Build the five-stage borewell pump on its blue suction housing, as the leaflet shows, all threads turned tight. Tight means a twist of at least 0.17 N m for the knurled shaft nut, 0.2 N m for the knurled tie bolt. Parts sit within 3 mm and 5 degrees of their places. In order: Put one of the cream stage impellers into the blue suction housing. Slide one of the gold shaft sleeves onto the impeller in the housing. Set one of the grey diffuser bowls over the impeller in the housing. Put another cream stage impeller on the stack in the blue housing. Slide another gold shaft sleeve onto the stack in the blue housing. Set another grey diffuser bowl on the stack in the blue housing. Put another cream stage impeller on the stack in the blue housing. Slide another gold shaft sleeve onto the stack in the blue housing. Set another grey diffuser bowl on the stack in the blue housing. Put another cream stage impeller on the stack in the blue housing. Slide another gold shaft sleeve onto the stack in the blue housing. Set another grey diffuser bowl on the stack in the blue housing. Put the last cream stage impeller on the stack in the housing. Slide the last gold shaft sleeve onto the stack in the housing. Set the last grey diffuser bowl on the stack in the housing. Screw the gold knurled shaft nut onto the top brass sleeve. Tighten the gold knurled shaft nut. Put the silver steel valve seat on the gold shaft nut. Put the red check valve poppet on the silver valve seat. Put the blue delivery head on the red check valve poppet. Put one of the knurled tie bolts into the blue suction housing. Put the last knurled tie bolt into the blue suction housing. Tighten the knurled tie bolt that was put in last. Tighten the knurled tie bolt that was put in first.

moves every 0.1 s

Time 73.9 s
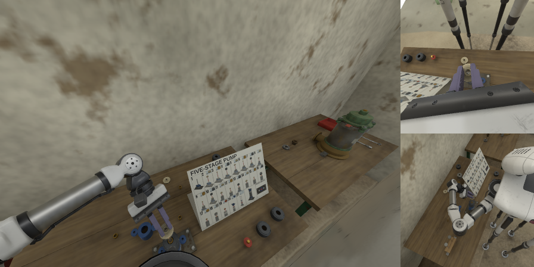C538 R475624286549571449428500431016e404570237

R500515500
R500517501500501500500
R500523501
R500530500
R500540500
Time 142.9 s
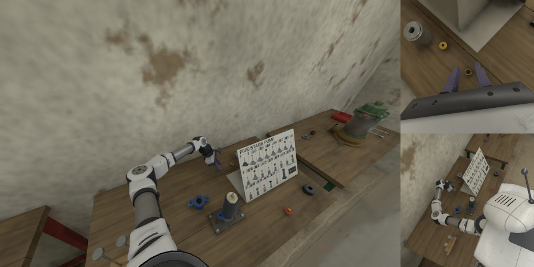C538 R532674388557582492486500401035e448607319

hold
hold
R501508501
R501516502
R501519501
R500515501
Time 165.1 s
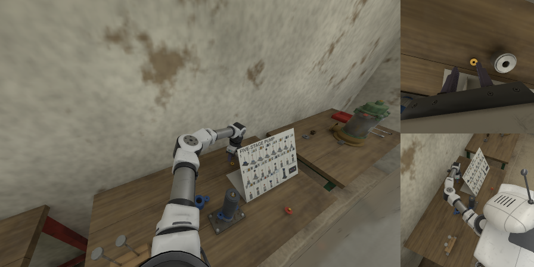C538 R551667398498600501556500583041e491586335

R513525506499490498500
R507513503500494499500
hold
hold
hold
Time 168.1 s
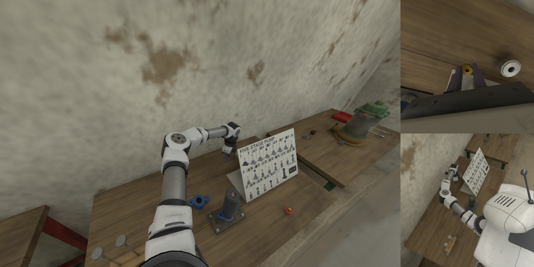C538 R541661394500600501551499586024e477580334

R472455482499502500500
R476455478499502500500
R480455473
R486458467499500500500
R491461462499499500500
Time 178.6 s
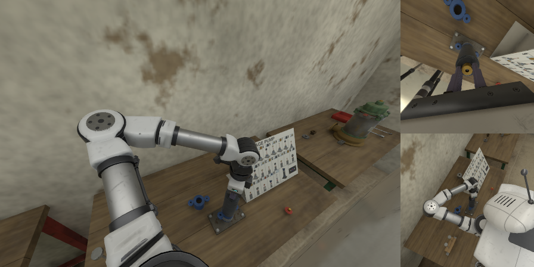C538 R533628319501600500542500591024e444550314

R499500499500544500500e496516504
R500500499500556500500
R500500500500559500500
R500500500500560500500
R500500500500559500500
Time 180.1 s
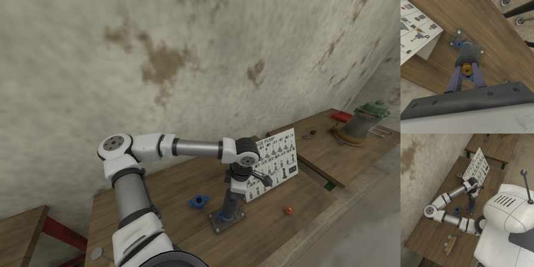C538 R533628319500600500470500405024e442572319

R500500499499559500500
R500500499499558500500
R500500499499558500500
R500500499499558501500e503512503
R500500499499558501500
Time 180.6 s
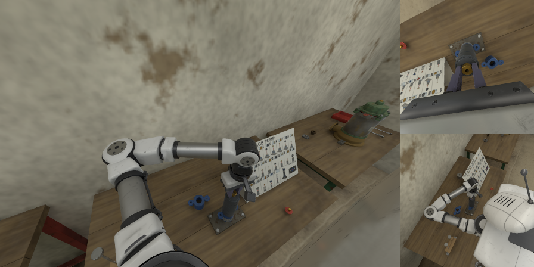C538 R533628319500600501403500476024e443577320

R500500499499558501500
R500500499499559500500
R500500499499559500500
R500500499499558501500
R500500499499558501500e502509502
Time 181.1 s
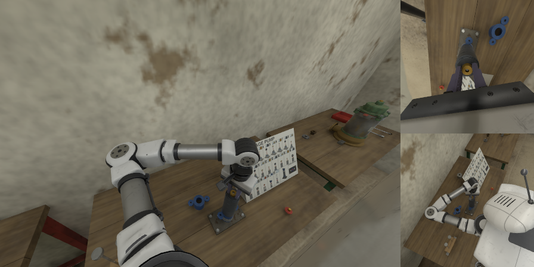C538 R533628319500600500429500570024e443581320

R500500499499558500500
R500500499500555500513
R500500499500536500500
hold
hold
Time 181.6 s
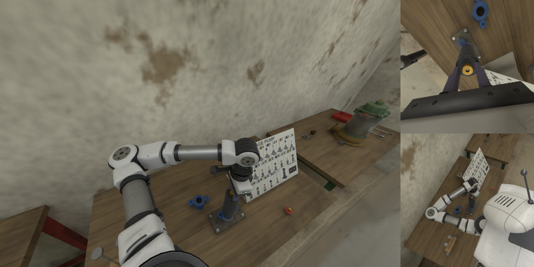C538 R533628318500600500484500599037e444584321

hold
hold
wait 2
R500500500500478500500
R500500500500455500500
R500500500500443500500e499494500
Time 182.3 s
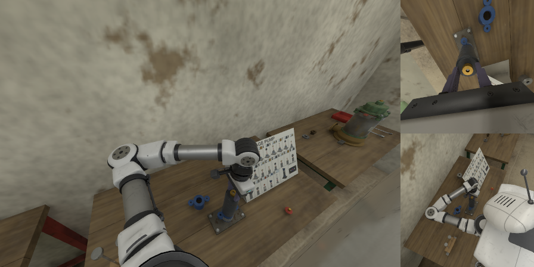C538 R533628318500600500455500590037e444583320

R500500500500442500500
R500500500500442500500
R500500500500442500500e498493499
R500500500500442500500
R500500500500442500500
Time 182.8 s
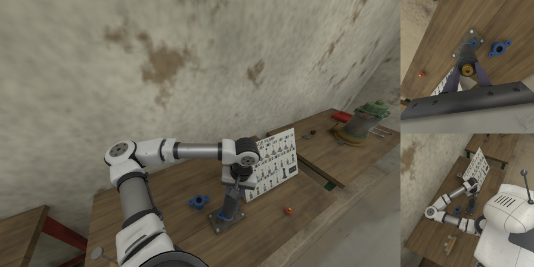C538 R533628318500600500400500509037e443579320

R500500500501442500500
R500500500501442500500e498493499
R500500500500442500500
R500500500500442500500
R500500500500442500500
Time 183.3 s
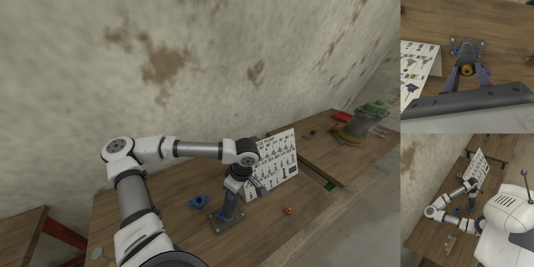C538 R533628318500600500440500420037e443574320

R500500500500442500500
R499500500500442500500
R500500500500442500500e499490498
R500500500501442500500
R500500500501442500500
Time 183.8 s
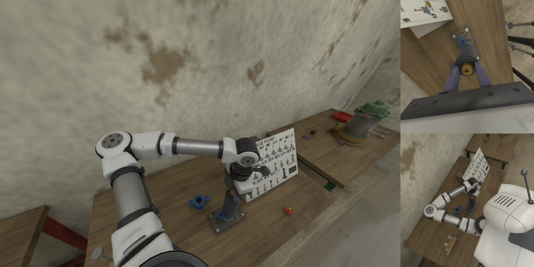C538 R533628318500600500537500407037e443568319

R500500500500442500500e500489498
R500500500500442500500
R500500500500442500500
R500500500501442500500
R500499500501442500500
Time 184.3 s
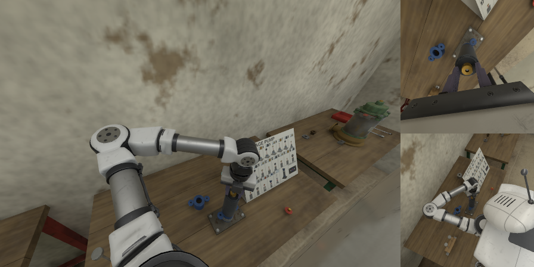C538 R533629318500600500598500483037e443562317

R500500500500442500500e502487497
R500500500500442500500
R500500500500442500463
R500499500500442500500
R500500500500445500500e502487496
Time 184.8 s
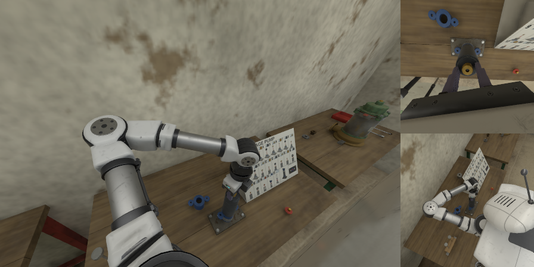C538 R533628318500600500566500575037e444554315

R500500500500464500500
R500500500500489500500
R499500499500520500500
R499500500500544500500
R499500500500556500500
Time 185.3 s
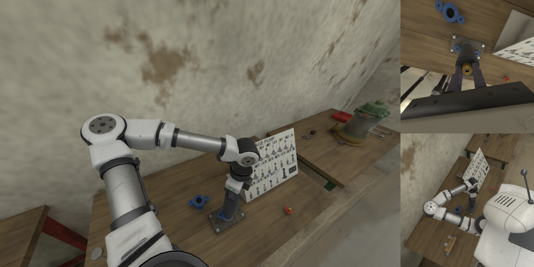C538 R533628318500600500564500577024e444554315

R500500500500559500500
R500500500500559500500e498519505
R500500500500559500500
R500500500500558500500
R500500500499558500500
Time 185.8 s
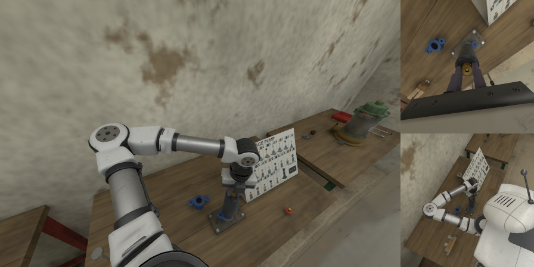C538 R533628318500600500599500484024e443562317

R500500500499558500500
R500500500500558500500e500515503
R500500500500558500500
R500500499499559500500
R500500499500559500500
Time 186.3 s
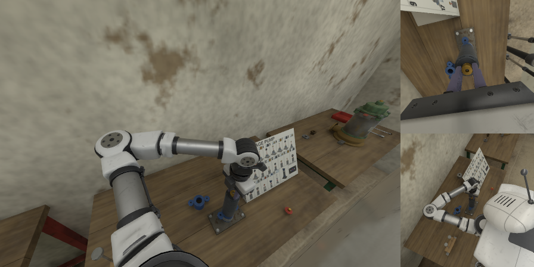C538 R533629319500600500538500408024e442569319

R500500499499558500500
R500500499499558500500e500514502
R500500499499558500500
R500500499499558500500
R500500499499559500500
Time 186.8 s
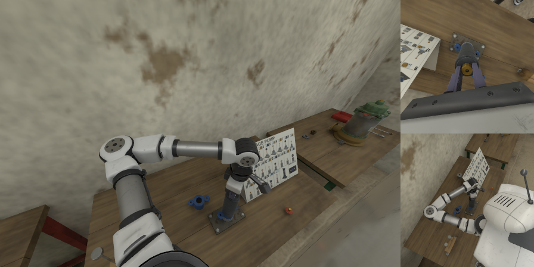C538 R533628319500600501441501419024e442574319

R500500499499559500500
R500500499499558501500
R500500499499558501500e504511503
R500500499499558501500
R500500499499558500500
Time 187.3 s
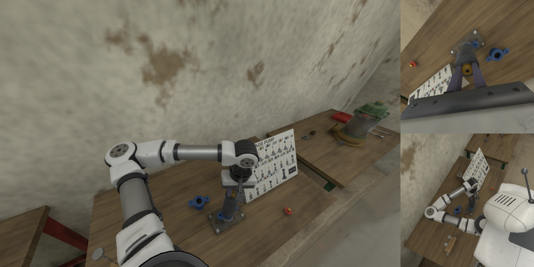C538 R533630319500600501400500508024e443581320

R500500499499558500500e502509501
R500500499499559501500
R500500499499559501500
R500500499499558500500
R500500499500554500513
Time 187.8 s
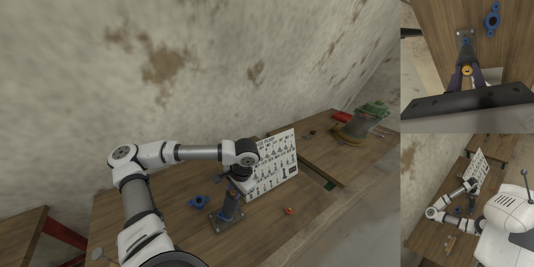C538 R533629319500600500455500589024e443583320

R500500499500536500500
hold
hold
hold
hold
hold
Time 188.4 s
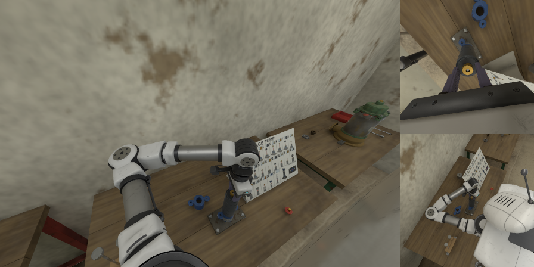C538 R533629318500600500485500599037e444584321

hold
R500500500500478500500e499502500
R500500500500455500500
R500500500500443500500
R500500500500442500500
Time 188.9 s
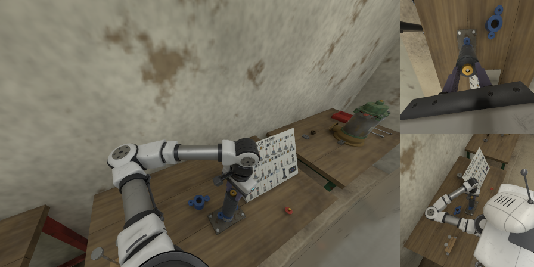C538 R533629318500600500432500573037e444583321

R500500500500441500500
R500500500500441500500
R500500500500442500500e498493499
R500500500500442500500
R499500500500442500500
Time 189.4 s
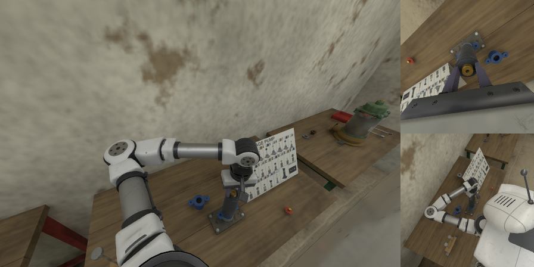C538 R533628318500600500402500480037e443578320

R500500500500442500500e499493499
R500500500500442500500
R500499500501442500500
R500499500501441501500
R500500500500442500500
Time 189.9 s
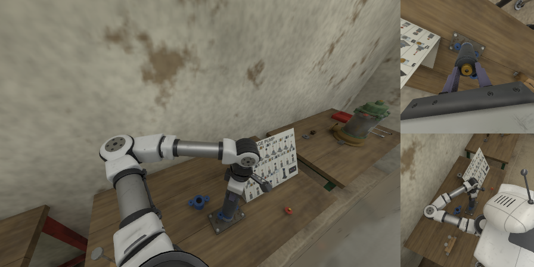C538 R533628318500600500467500406037e443573320

R500500500500442500500e500493499
R500500500500442500500
R500500500501442500500
R500500500501442500500
R500500500500442500500
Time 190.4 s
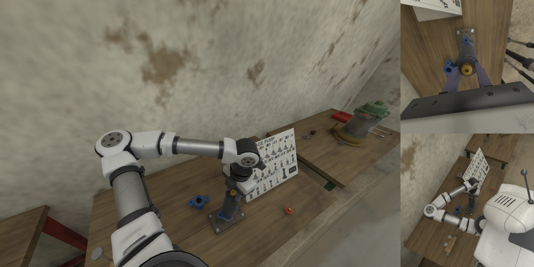C538 R533628318500600500563500422037e443568319

R500500500500441500500
R500500500500441500500
R500499500501442500500e500488497
R500499500501442500500
R500500500500442500500
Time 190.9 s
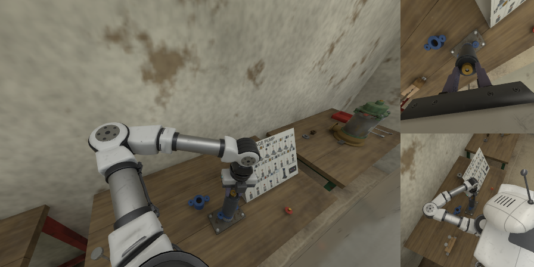C538 R533628318500600500599500513037e443561317

R500500500500442500500
R500500500500442500463
R500500500501442500500e501484496
R500500500500445500500
R499500500500464500500
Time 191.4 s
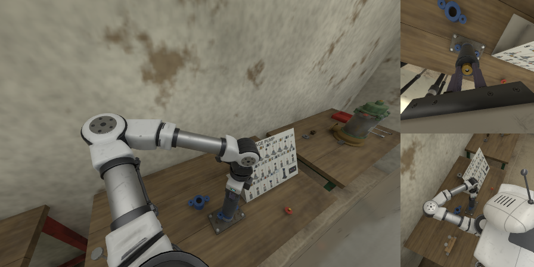C538 R533628318500600500544500590024e444553315

R499500500500489500500
R499500500500520501500
R499500500500544501500
R499500500500556500500e498520505
R500500500499558500500
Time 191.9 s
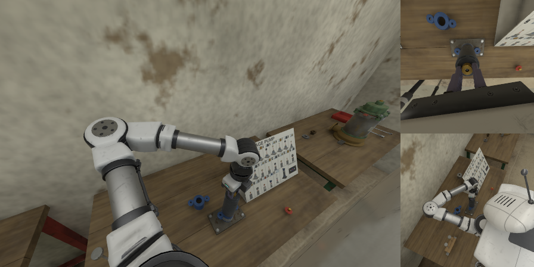C538 R533628318500600500584500554023e443556316

R500500500499558500500
R500500500499559500500
R500500500500559500500
R500500500500558500500
R500500500500558500500e499516503
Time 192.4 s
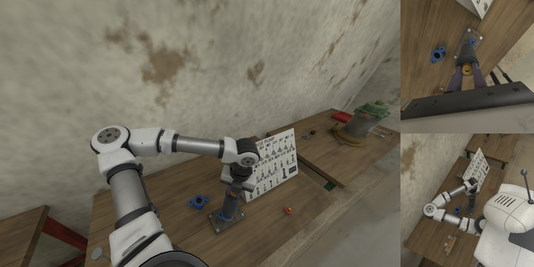C538 R533628318500600500590500456023e443564318

R500500500499558500500
R500500500499558500500
R500500499500558500500
R500500499500559500500
R500500499499559500500e502515503
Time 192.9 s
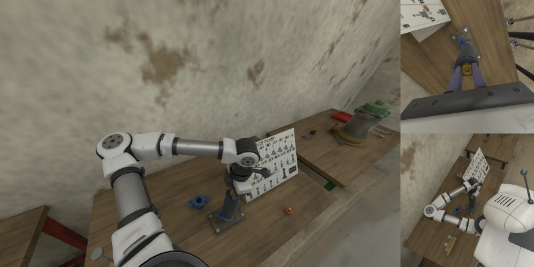C538 R533628318500600500509500400023e442570319

R500500499499558500500
R501500499499558500500
R500500499499559500500
R500500499499559500500
R500500499499558500500
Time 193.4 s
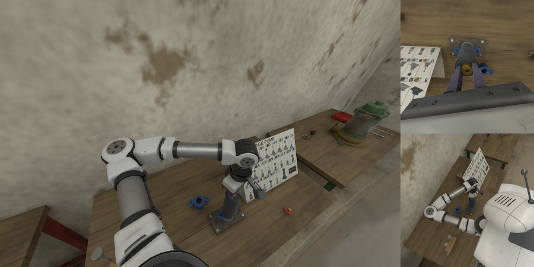C538 R533629319500600501420501441023e442576320

R500500499499558500500e501512501
R500500499499558501500
R500500499499558501500
R500500499499558501500
R500500499499559501500
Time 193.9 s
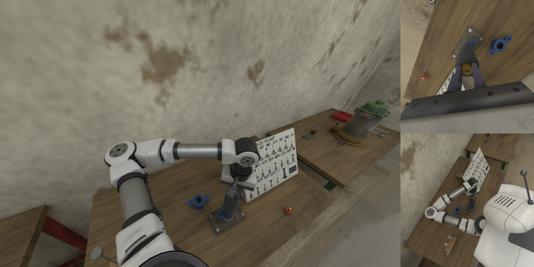C538 R533628319500600500407500537023e443580320

R500500499499559501500
R500500499499558500500
R500500499499558500500e503510501
R500500499500555500514
R500500499500536500500
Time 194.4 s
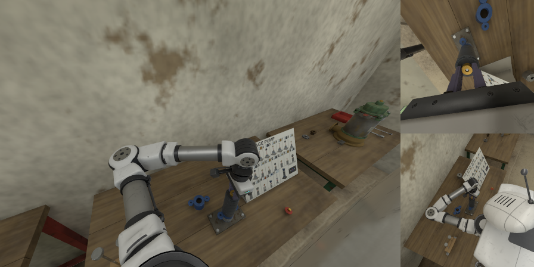C538 R533629319500600501480499598023e444585321

hold
hold
hold
hold
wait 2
R500500500500478500500
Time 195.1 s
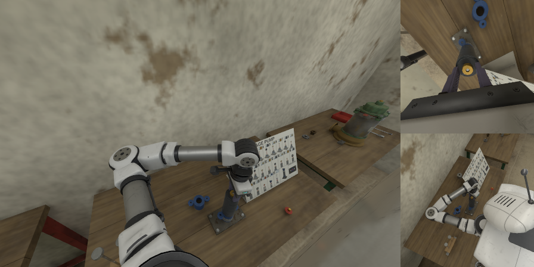C538 R533629318500600500484500599037e444585321

R500500500500455500500
R500500500500443500500
R500500500500442500500e499494500
R500500500500442500500
R500500500500442500500
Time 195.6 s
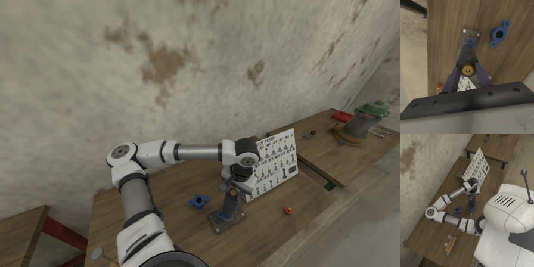C538 R533628318500600500413500549037e443581320

R500500500500442500500
R500500500500441500500e498493499
R499500500500441500500
R499500500500442500500
R500500500501442500500
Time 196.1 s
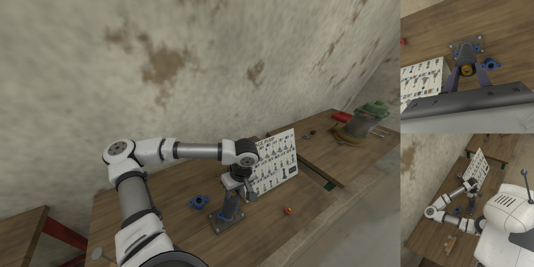C538 R533629318500600500413500451037e443577320

R501499500501442500500e501493500
R500500500500442500500
R500500500500442500500
R500500500500442500500
R500499500500442500500
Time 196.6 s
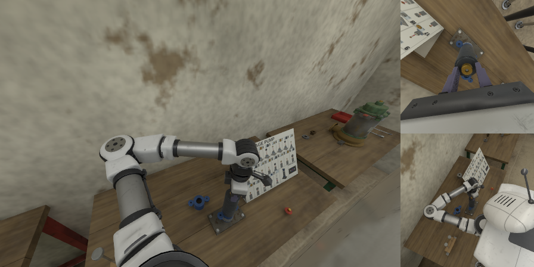C538 R533629318500600500496500400037e443573319

R500500500500442500500
R500500500501442500500
R500500500501442500500
R500500500500442500500
R500500500500442500500
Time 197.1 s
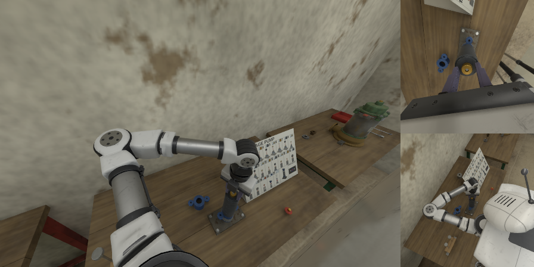C538 R533629318500600500583500445037e443566318

R500500500500441500500e501489497
R500499500501441500500
R500499500500442500500
R500499500500442500500
R500500500500442500463e502486497
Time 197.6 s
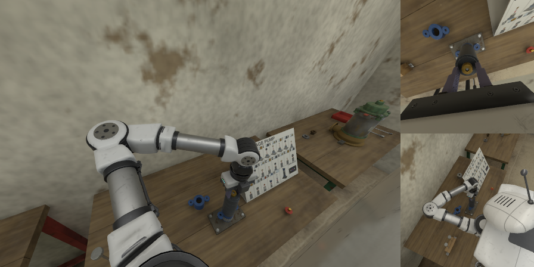C538 R533628318500600500591500542037e443558316

R500500500501442500500
R499500500500446500500
R500500500500464500500
R500500500500489500500
R500500500500520500500
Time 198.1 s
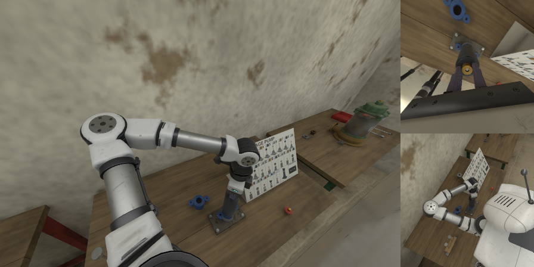C538 R533628319500600500541500591024e444552315

R500500499500543500500e497515504
R500500499500555500500
R500500499499558500500
R500500499499559500500
R500500499499558500500e499518504
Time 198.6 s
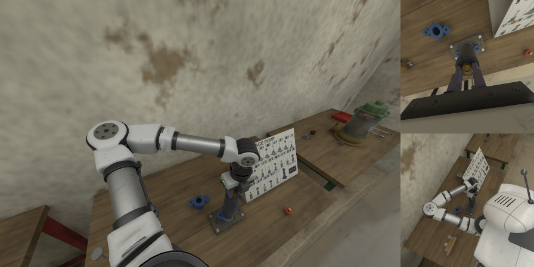C538 R533628318500600500596500526023e443560317

R500500499500558500500
R500501499499558500500
R500501499499558500500
R500501499500558500500
R500501499500558500500e501516503
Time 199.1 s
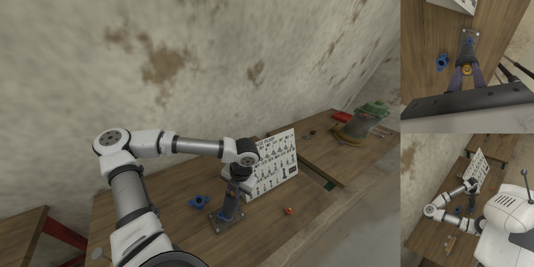C538 R533628319500600500574500432023e442567318

R500501499499558500500
R500501499499558500500
R500501499499556500500
R500501499499550500500
R500501499499543500500
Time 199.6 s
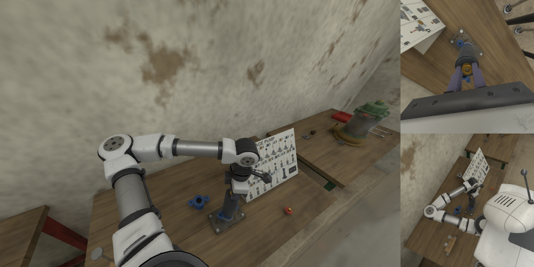C538 R533628319500600500486500401023e442573319

R500500499500539500500
R500500499500538500500e500509501
R500500499500538500500
R500500499499536500500
R500500499499524501500
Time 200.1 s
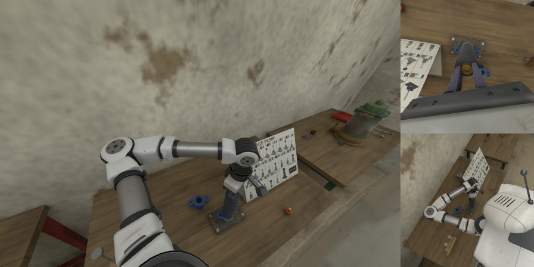C538 R533628319501600500429500429024e442576320

hold
R500500499500503500500
hold
hold
R500500499500500500514
hold
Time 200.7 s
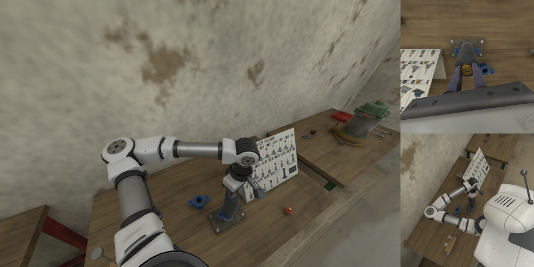C538 R533628318500600500423500436024e443576320

hold
hold
hold
R500500501
hold
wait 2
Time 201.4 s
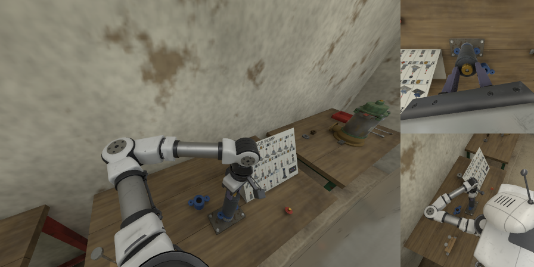C538 R533628318500600500423500436038e443576320

R499491507499498500500
R497482515498496499500
R495481530497491497500
R494488543496487495500
R494498551495484494500
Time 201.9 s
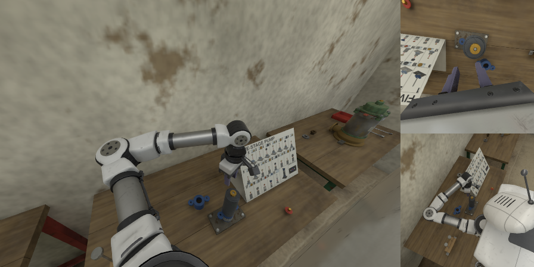C538 R531621332505600495433500426038e440575318

R495506553494484493500
R498513552495485493500
R501517551496485493537
R505520550497484493500
R508522550497484493500
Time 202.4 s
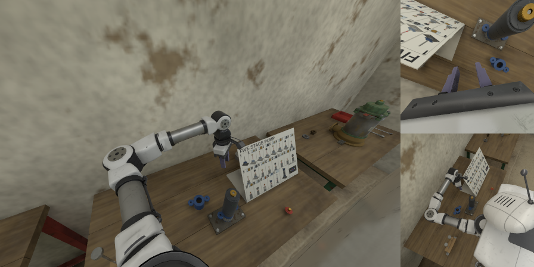C538 R531629358520597490456500410038e441583319

R511524549497483492500
R515525548498483492500
R519526547499483492500
R523526545499483493500
R526526543499483492500
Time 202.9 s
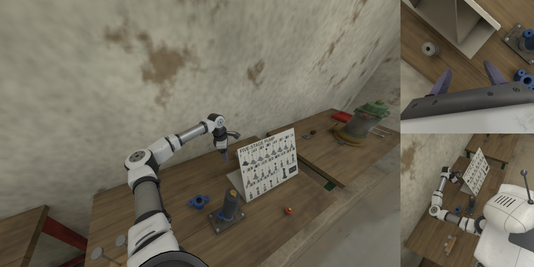C538 R539641382535593493484499401075e451593324

R529526542500483492500
R531526541501483492500
R534525540501483493500
R536525538502482493500
R538525536502482493500
